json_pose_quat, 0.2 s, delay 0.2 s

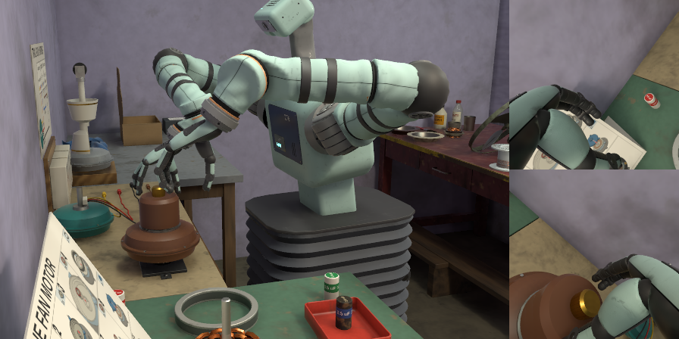R 449 81 183, 0 -1 -100, 98 -21 1, 73, tips 13 -4 105, 18 83 106, 3 81 106. L 457 424 284, 0 0 -100, -97 25 0, 47, tips 13 -9 104, 20 -69 105, 5 -69 105. Base. Camera 649 1285 527, -33 -91 -24, -94 34 0
{"right": {"position": [0.449, 0.081, 0.183], "rotation": [0.005, 0.778, 0.628, -0.001], "gripper": 0.073, "thumb": [0.013, -0.004, 0.105], "index": [0.018, 0.083, 0.106], "middle": [0.003, 0.081, 0.106]}, "left": {"position": [0.457, 0.424, 0.284], "rotation": [0.000, -0.610, 0.792, -0.002], "gripper": 0.047, "thumb": [0.013, -0.009, 0.104], "index": [0.020, -0.069, 0.105], "middle": [0.005, -0.069, 0.105]}, "base": [0.000, 0.000, 0.000]}

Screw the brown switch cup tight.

{"right": {"position": [0.450, 0.081, 0.183], "rotation": [0.000, 0.469, 0.883, -0.003], "gripper": 0.081, "thumb": [0.012, -0.022, 0.096], "index": [0.018, 0.101, 0.096], "middle": [0.003, 0.101, 0.098]}, "left": {"position": [0.457, 0.424, 0.283]}}
